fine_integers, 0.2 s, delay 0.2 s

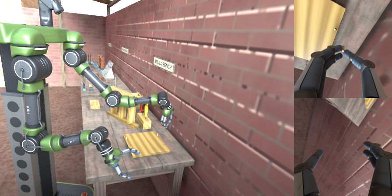R 556 -218 115, 81 30 -50, 17 69 70, 104, tips 0 -61 145, 12 60 147, -12 60 147. L 745 262 121, -1 0 -100, 74 67 0, 1, tips 0 9 145, 12 -10 147, -12 -8 147. Base. Camera 626 -1017 745, -3 95 -31, 99 6 8
55553,-21847,11460,6335,20948,7658,10381,0,-6112,14543,1152,5987,14694,-1151,5970,14657,74475,26151,12060,-12720,-28647,2,109,0,945,14512,1152,-991,14670,-1152,-759,14656,0,0,0

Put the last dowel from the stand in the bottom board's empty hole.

55563,-21948,11428,6339,20944,7673,10418,0,-6051,14593,1151,6020,14688,-1151,6002,14652,74534,16104,7756,-15340,-27385,-104,0,0,858,14477,1152,-810,14613,-1152,-792,14669,-3,-6,-1
